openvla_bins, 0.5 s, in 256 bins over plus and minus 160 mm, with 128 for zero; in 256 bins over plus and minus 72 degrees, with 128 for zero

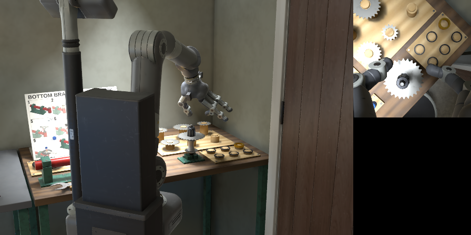R 99 -17 1919, 20 75 63, 91 10 -41, 61, tips 0 -49 175, 30 124 157, 0 35 163, -30 125 157. Base. Camera 683, -1 -96 -26

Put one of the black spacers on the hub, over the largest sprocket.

170 137 129 115 141 139 79 128 132 124 128 129 128 128 128 127 128 127 128 128 128 128
